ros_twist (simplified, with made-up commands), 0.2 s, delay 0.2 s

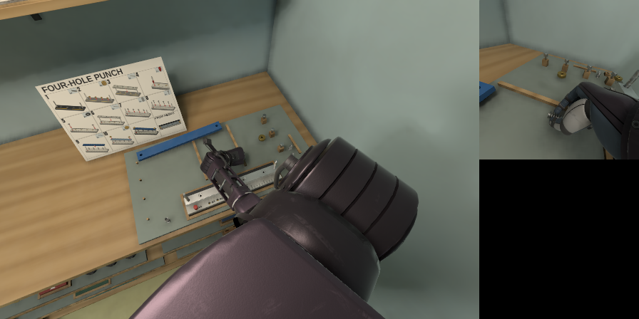R 411 -366 26, 44 -24 -87, -47 -88 0, 1, tips 13 29 104, 13 49 104, 5 37 54, -8 34 49, -18 34 44. Base. Head -48 60. Camera 94 -52 761, 33 -37 -87, -75 -67 0

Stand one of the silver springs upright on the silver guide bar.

twist: {linear: {x: 0.038, y: 0.007, z: 0.047}, angular: {x: 0.09, y: 0.24, z: 0.45}}
gripper: {position: 0.000}
thumb: {thumb_x: 0.000, thumb_y: 0.000, thumb_z: 0.000}
index: {index_x: 0.000, index_y: 0.000, index_z: 0.000}
middle: {middle_x: 0.000, middle_y: 0.000, middle_z: 0.000}
ring: {ring_x: 0.000, ring_y: 0.000, ring_z: 0.000}
little: {little_x: 0.000, little_y: 0.000, little_z: 0.000}
cmd_vel: {linear: {x: 0.000, y: 0.000}, angular: {z: 0.00}}
head: {pan: 0.00, tilt: 0.00}
